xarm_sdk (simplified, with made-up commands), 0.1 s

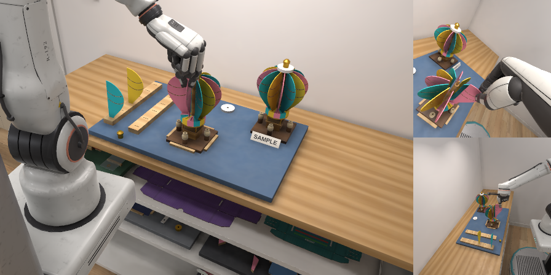R 477 -133 1123, 2 -7 -100, 0 -100 7, 0, tips 21 58 176, 24 76 178, 9 64 89, -15 61 80, -31 59 73. Base. Camera -405 -441 1613, 78 21 -59, 30 -95 5
arm.set_servo_cartesian([477.3, -133.4, 1122.5, 175.8, -1.1, -0.1])
arm.set_gripper_position(0)
arm.move_thumb(21.5, 57.8, 176.5)
arm.move_index(23.6, 75.9, 178.2)
arm.move_middle(9.3, 64.2, 88.9)
arm.move_ring(-14.5, 60.6, 79.9)
arm.move_little(-31.2, 59.3, 72.7)
base.move(0.0, 0.0, 0.0)

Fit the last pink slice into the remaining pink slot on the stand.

arm.set_servo_cartesian([484.5, -135.3, 1115.7, 174.9, -0.7, -0.6])
arm.move_thumb(22.3, 67.4, 173.4)
arm.move_index(25.1, 66.3, 174.9)
arm.move_middle(9.3, 64.1, 88.7)
arm.move_ring(-14.8, 61.0, 79.7)
arm.move_little(-30.2, 58.9, 73.2)
base.move(-0.1, -0.2, 0.0)
